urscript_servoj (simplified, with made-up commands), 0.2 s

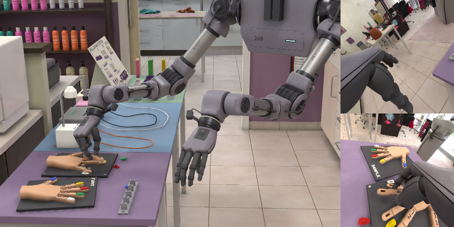R joints 17 31 78 40 -60 8, 570 -462 60, 3 26 -96, 98 -19 -3, 3, tips 14 35 124, 22 61 125, 5 45 63, -12 42 56, -28 40 51. L joints 33 -17 74 159 63 -168, 675 17 139, 14 -4 -99, -98 -11 -14, 96, tips 15 12 123, 26 -105 124, 5 -106 125, -16 -106 122, -40 -102 103. Torso joints 498. Base. Camera 1788 748 739, -78 -55 -30, -57 82 -2
right: servoj([0.3047, 0.5334, 1.3611, 0.6943, -1.0504, 0.1395])
right: rq_move(248)
right: set_thumb([0.014, 0.035, 0.124])
right: set_index([0.022, 0.061, 0.125])
right: set_middle([0.005, 0.045, 0.063])
right: set_ring([-0.012, 0.042, 0.056])
right: set_little([-0.028, 0.040, 0.051])
left: servoj([0.5748, -0.2908, 1.2836, 2.7813, 1.0914, -2.9251])
left: rq_move(0)
left: set_thumb([0.015, 0.012, 0.123])
left: set_index([0.026, -0.105, 0.124])
left: set_middle([0.005, -0.106, 0.125])
left: set_ring([-0.016, -0.106, 0.122])
left: set_little([-0.040, -0.102, 0.103])
set_torso([0.498])
set_base([0.000, 0.000, 0.0000])

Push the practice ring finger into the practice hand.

right: servoj([0.4179, 0.5499, 1.1795, 0.8659, -1.0833, -0.1781])
right: rq_move(255)
right: set_thumb([0.017, 0.046, 0.120])
right: set_index([0.021, 0.049, 0.121])
right: set_little([-0.027, 0.040, 0.051])
left: servoj([0.5739, -0.2900, 1.2853, 2.7822, 1.0934, -2.9263])
set_base([0.000, 0.000, 0.0002])
